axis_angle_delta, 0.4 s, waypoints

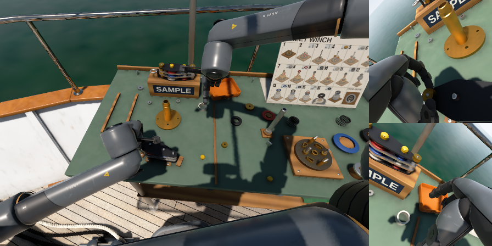R 581 -186 164, 0 0 -100, 91 -42 0, 71, tips 17 -13 122, 29 105 124, 6 44 75, -13 40 67. L 463 102 59, 0 2 -100, -100 -4 0, 8, tips 16 -30 107, 25 -63 108, 6 -45 63, -13 -42 57. Base. Head -10 54. Camera 122 -12 610, 58 -10 -81, -17 -99 0

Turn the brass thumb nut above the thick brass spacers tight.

right position: 0.0 0.0 0.0; rotation: 0.02 -0.48 -0.88 0.5; thumb: 0.0 0.0 0.0; index: 0.0 0.0 0.0; middle: 0.0 0.0 0.1; ring: 0.0 0.0 0.0
left position: 0.1 0.1 -0.1; rotation: 0.65 0.76 0.02 0.4; gripper: 0.8; thumb: 0.0 0.1 0.0; index: 0.0 -0.1 0.0; middle: 0.0 0.1 0.1; ring: 0.0 0.1 0.0
base: 0.0 0.0 0.0
